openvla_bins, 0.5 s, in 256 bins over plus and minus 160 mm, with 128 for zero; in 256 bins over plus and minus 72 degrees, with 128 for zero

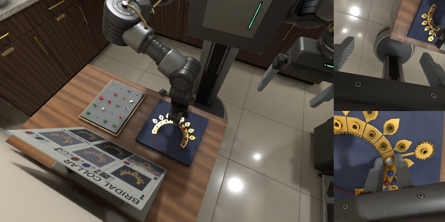R 45 42 721, -3 52 85, 44 -76 48, 20. L 286 -42 382, -3 52 86, -93 -33 17, 110. Base. Camera 679, 3 -52 -85

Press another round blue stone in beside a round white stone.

112 105 114 128 127 126 50 128 128 128 128 128 128 255 128 128 128
